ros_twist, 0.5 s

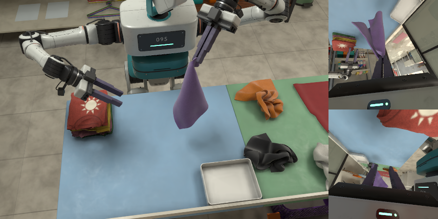R 411 -199 205, 13 78 -62, -99 10 -8, 43. L 458 83 419, 55 -53 -65, 77 63 14, 4. Base. Camera 1165 -114 1115, -60 7 -80, 13 99 -1

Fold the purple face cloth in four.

right_twist: {linear: {x: 0.006, y: 0.006, z: 0.006}, angular: {x: 0.17, y: 0.02, z: 0.04}}
right_gripper: {position: 0.046}
left_twist: {linear: {x: 0.014, y: -0.001, z: -0.003}, angular: {x: -0.01, y: 0.01, z: 0.48}}
left_gripper: {position: 0.006}
cmd_vel: {linear: {x: 0.000, y: 0.000}, angular: {z: 0.000}}
